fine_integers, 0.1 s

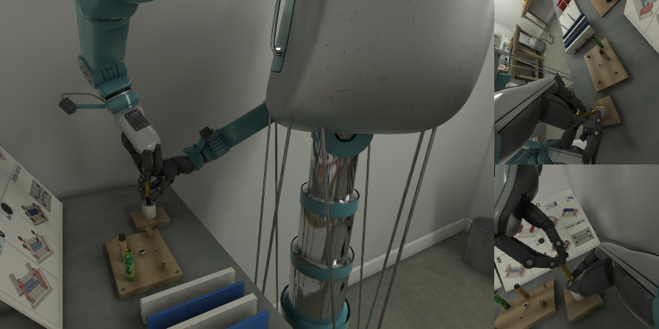R 398 31 861, 5 89 -45, 100 -6 0, 0, tips 15 35 124, 16 56 125, 7 45 62. L 396 38 918, 9 -35 -93, 85 -46 25, 0, tips 15 -39 124, 25 -54 126, 6 -48 125. Base. Camera 136 626 1157, 7 -94 -33, -100 -9 3
39750,3114,86086,-15980,-15141,-9819,6,1550,3530,12425,1614,5578,12476,669,4492,6239,39606,3795,91847,24203,13840,-1407,0,1494,-3870,12444,2458,-5431,12601,579,-4826,12453,0,0,0

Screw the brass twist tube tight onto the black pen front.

39850,3045,86083,-15992,-15137,-9823,0,1727,5454,11718,1956,3945,11804,666,4500,6238,39573,3816,91847,23171,15425,-1076,0,1544,-3971,12244,2358,-5481,12451,629,-5426,12403,-6,1,0
